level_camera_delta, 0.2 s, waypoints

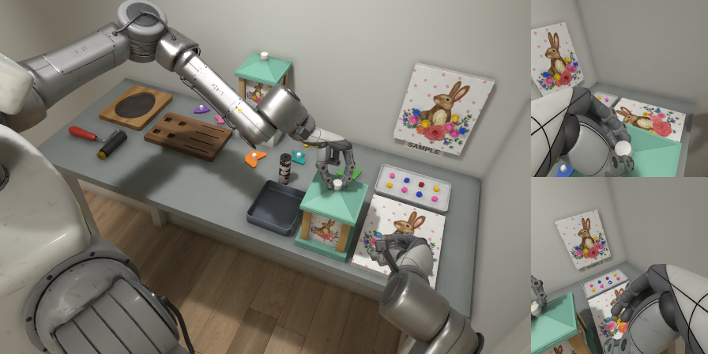R 258 683 491, -32 67 67, 90 0 44, 30, tips 15 27 134, 25 74 135, 6 74 135, -11 74 131. L 190 690 679, 19 90 -39, -92 1 -40, 15, tips 16 -34 135, 26 -65 135, 7 -65 135, -12 -47 60. Base. Camera 892, 2 71 71, 100 -3 0

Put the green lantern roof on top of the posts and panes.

R500500500500500500500t500500500i500500500m500500500r500500500 L500506500500500500485t499482494i498509497m500509497r500500500 B500500500
